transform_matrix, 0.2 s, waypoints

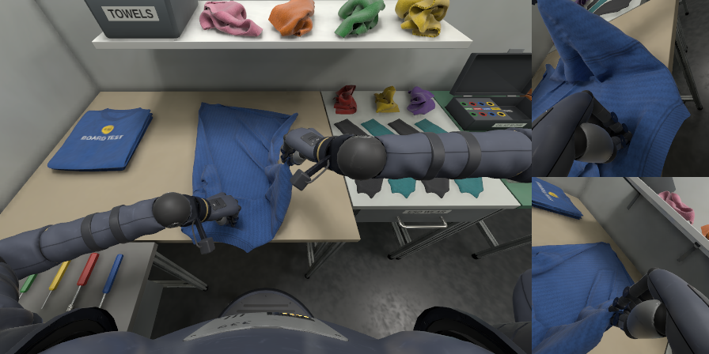R 468 -60 189, 25 15 -96, 81 50 29, 0, tips 14 42 125, 23 54 127, 3 50 125, -13 47 122, -28 49 109. L 370 104 15, 1 0 -100, -62 78 0, 0, tips 13 -47 122, 22 -49 125, 2 -46 125, -13 -47 121, -28 -49 109. Base. Head 0 54. Camera 123 0 598, 58 0 -81, 0 -100 0
right matrix: -0.522 0.815 0.252 0.468 0.853 0.500 0.152 -0.060 -0.002 0.294 -0.956 0.189; gripper: 0.000; thumb: 0.014 0.042 0.125; index: 0.023 0.054 0.127; middle: 0.003 0.050 0.125; ring: -0.013 0.047 0.122; little: -0.028 0.049 0.109
left matrix: -0.782 -0.623 0.006 0.370 -0.623 0.782 0.002 0.104 -0.006 -0.002 -1.000 0.015; gripper: 0.000; thumb: 0.013 -0.047 0.122; index: 0.022 -0.049 0.125; middle: 0.002 -0.046 0.125; ring: -0.013 -0.047 0.121; little: -0.028 -0.049 0.109
base: 0.000 0.000 0.000
head: -0.001 0.950

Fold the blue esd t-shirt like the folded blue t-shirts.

right matrix: -0.522 0.815 0.252 0.465 0.853 0.499 0.152 -0.060 -0.001 0.294 -0.956 0.189; thumb: 0.020 0.078 0.105; index: 0.019 0.031 0.116; middle: 0.005 0.040 0.119; little: -0.027 0.049 0.109
left matrix: -0.782 -0.624 0.001 0.359 -0.624 0.782 0.005 0.105 -0.003 0.003 -1.000 0.013; thumb: 0.019 -0.075 0.106; index: 0.018 -0.029 0.116; middle: 0.005 -0.038 0.120; ring: -0.012 -0.047 0.121
